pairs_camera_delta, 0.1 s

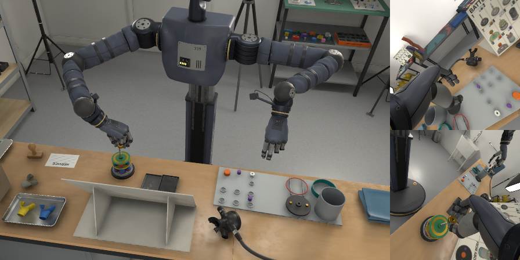R -293 55 1365, -3 75 66, 100 -2 7, 17, tips 15 30 124, 24 62 125, 6 62 125, -10 43 56, -22 42 51. L 263 77 1254, -3 75 66, 27 -63 73, 31, tips 15 -24 125, 24 -70 126, 6 -70 125, -10 -40 66, -21 -39 59. Base. Camera 1112, 3 -75 -66

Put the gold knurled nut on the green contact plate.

R: position x=-9 y=+0 z=+1 rotation rx=+0.1 ry=-1.0 rz=-0.8 grip=-15 thumb thumb_x=+1 thumb_y=+12 thumb_z=-3 index index_x=-1 index_y=-5 index_z=-2 middle middle_x=+0 middle_y=-6 middle_z=-2 ring ring_x=+0 ring_y=+0 ring_z=+0 little little_x=+0 little_y=+0 little_z=+0 | L: position x=+0 y=+0 z=+0 grip=-1 ring ring_x=+0 ring_y=-1 ring_z=+0 little little_x=+0 little_y=+0 little_z=+0 | base forward=+0 left=+0 turn_left=+0.0
